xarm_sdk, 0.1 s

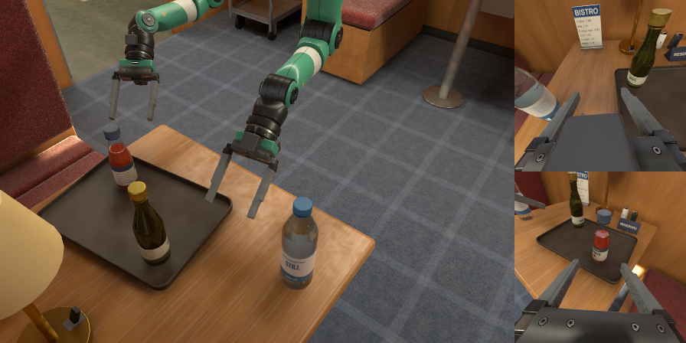R 372 -81 118, 71 49 -51, 57 -82 0, 80. L 436 289 112, 83 16 -54, 20 -98 0, 80. Base. Camera 817 662 704, -56 -46 -69, -62 78 -1
right.set_servo_cartesian([372.3, -81.2, 118.3, -179.8, -59.5, 34.8])
right.set_gripper_position(850)
left.set_servo_cartesian([436.5, 288.7, 112.1, 179.9, -57.4, 11.3])
left.set_gripper_position(850)
base.move(0.0, 0.0, 0.0)

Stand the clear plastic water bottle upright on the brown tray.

right.set_servo_cartesian([372.3, -81.2, 118.3, -179.9, -59.5, 34.8])
left.set_servo_cartesian([403.8, 344.1, 120.9, 180.0, -57.6, 19.7])
